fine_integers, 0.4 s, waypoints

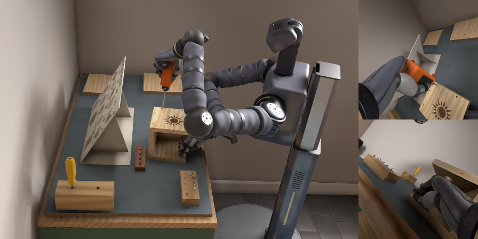R 351 268 39, 41 63 -66, 35 55 75, 0, tips 14 53 121, 22 57 126, 3 55 127, -12 51 122, -28 49 109. L 477 182 323, 7 2 -100, -93 37 -6, 33, tips 29 -21 123, 22 -73 125, 5 -66 124, -10 -43 56, -22 -42 51. Base. Camera 60 1582 1093, 20 -81 -55, -95 -29 8
35063,26784,3859,7491,25534,11579,0,1399,5263,12098,2222,5676,12636,280,5531,12694,-1225,5051,12211,-2788,4921,10917,47750,18237,32332,-17217,25428,-374,3316,2948,-2124,12337,2155,-7278,12525,486,-6601,12397,-994,-4298,5567,-2187,-4209,5068,0,0,0

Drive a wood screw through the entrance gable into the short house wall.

35183,26940,2892,7570,25760,11394,0,1587,5110,12180,2117,5040,12422,389,4763,12398,-1220,4732,12087,-2778,4917,10917,47750,18237,36132,-17089,25807,-181,2026,2245,-5445,11276,2163,-5305,12055,532,-5250,11819,-1004,-4309,5562,-2115,-4128,5129,1,1,-5
